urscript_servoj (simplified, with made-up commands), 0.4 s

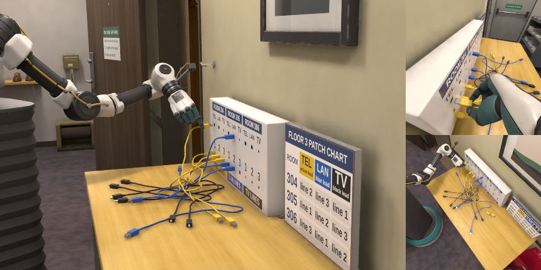R joints 39 9 63 -39 -95 124, 567 -451 168, 43 -27 -86, -57 -82 -3, 1, tips 14 36 124, 16 59 125, 7 45 63, -10 43 56, -22 42 51. Torso joints 444. Base. Camera -726 -1791 496, 68 70 -19, 71 -70 -2
servoj([0.6887, 0.1573, 1.0966, -0.6721, -1.6647, 2.1586])
rq_move(251)
set_thumb([0.014, 0.036, 0.124])
set_index([0.016, 0.059, 0.125])
set_middle([0.007, 0.045, 0.063])
set_ring([-0.010, 0.043, 0.056])
set_little([-0.022, 0.042, 0.051])
set_torso([0.444])
set_base([0.000, 0.000, 0.0000])

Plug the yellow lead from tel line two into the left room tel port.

servoj([0.7194, 0.1510, 1.0365, -0.6892, -1.6566, 2.1942])
rq_move(255)
set_thumb([0.021, 0.065, 0.111])
set_index([0.022, 0.028, 0.109])
set_ring([-0.011, 0.043, 0.056])
set_little([-0.021, 0.041, 0.052])
set_base([0.000, 0.000, 0.0001])
